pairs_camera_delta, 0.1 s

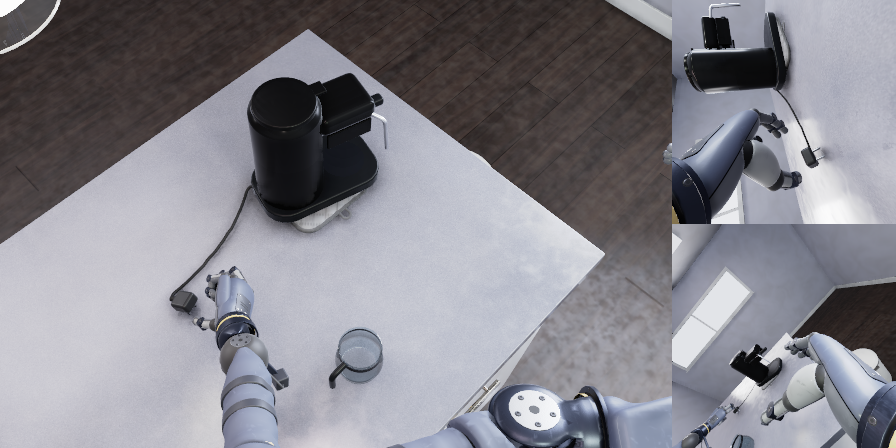R 551 -71 1151, -99 14 7, -8 -83 55, 96, tips 15 -12 123, 21 106 124, 4 106 125, -13 107 122, -28 104 102. L -220 137 1284, -70 5 71, -42 78 -46, 64, tips 15 -7 125, 23 -86 126, 6 -86 125, -10 -40 66, -22 -39 60. Camera 1267, 1 -51 -86

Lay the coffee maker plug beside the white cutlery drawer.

R: position x=+0 y=+0 z=+0 | L: position x=-11 y=+0 z=+15 rotation rx=+0.5 ry=-0.3 rz=-0.4 grip=+1 thumb thumb_x=+0 thumb_y=+0 thumb_z=+0 index index_x=+0 index_y=+1 index_z=+0 middle middle_x=+0 middle_y=+0 middle_z=+0 ring ring_x=+0 ring_y=+0 ring_z=+0 little little_x=+0 little_y=+0 little_z=+0
